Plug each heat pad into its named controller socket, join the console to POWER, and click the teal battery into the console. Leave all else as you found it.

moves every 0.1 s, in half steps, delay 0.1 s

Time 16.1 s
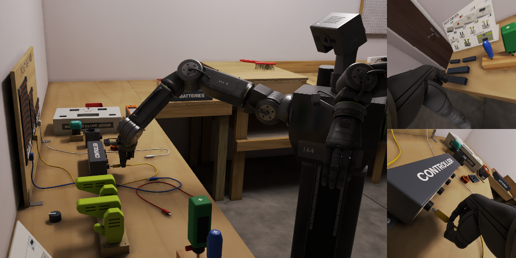C518 R439646588496600499473500596000t514532590i516546592m506538553r491535547l482535543e501559597 L574579435500600500546500589081t513510603i518411604m503410605r489410602l476412586e661529464

R491498496t501505498r500501500
R490498498
hold
hold
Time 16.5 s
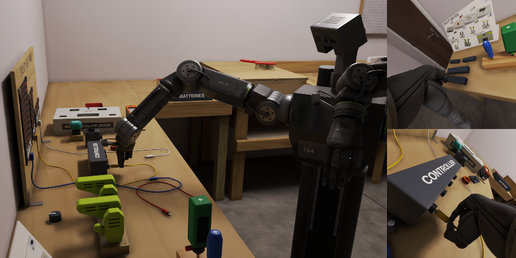C518 R437646587497600499473500596000t514532590i516546592m506538553r491536547l482535542e500560595 L575579435500600500546500589081t513510603i518411604m503410605r489410602l476412586e661529464

hold
hold
R493496497t503509495i502491494l500500501
R485496495t504513492i503487491e493514492
R477496492t504514492i503487490e490516484
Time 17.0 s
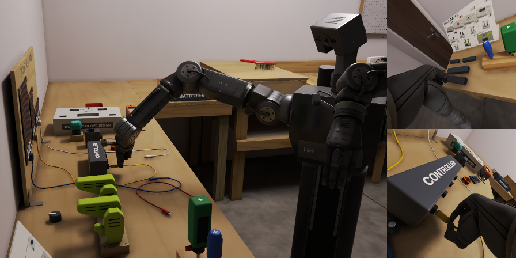C518 R436646587497600499474500596000t513532590i516546592m506538553r491536547l481535543e500561595 L575579435500600500546500589081t513510603i518411604m503410605r489410602l476412586e661529464

R476498491i503486490e489516481
R479498492l501500500
R483498494t504514492
R492498498
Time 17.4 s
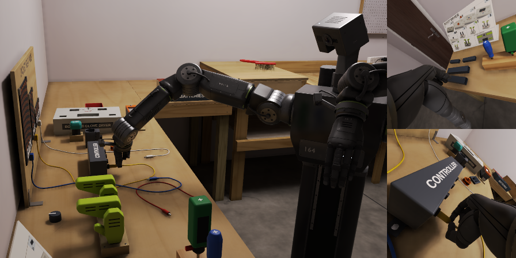C518 R435646587497600499474500597000t512533590i515546593m506538553r491536547l482535543e499562593 L575579436500600500546500589081t513510603i518411604m503410605r489410602l476412586e661529464

R502498501
R507498503
R512498503
hold
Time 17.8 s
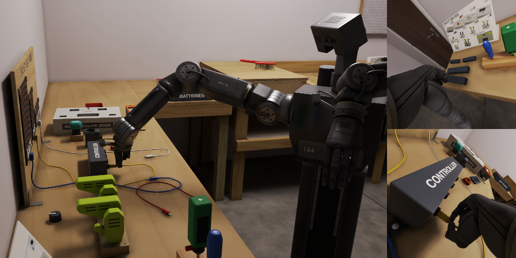C518 R435646587496600499474500596000t512533590i515546593m506538553r491536547l482535543e499561593 L574579435500600500546500589081t513510603i518411604m503410605r489410602l476412586e661529464

R508498502
hold
Rt502510494i502489493
Rt502510494i502488493
Rt502511493i502487492
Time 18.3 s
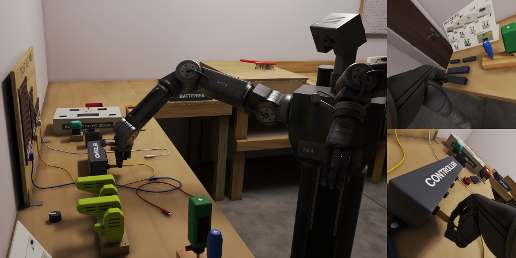C518 R436646587496600499473500596000t514533590i516546592m506538553r491536547l482535543e500559593 L574579435500600500546500589081t513510603i518411604m503410605r489410602l476412586e661529464

R504496502t502510494i502489493
R502494501t501503497i500496496m500499504r500500501l500500502
Rt500496500i499504499m500499507r500498505l501498504
R502494501t500493501i499507500m500499508r500498507l500499504
R505484504t500493501i499508500
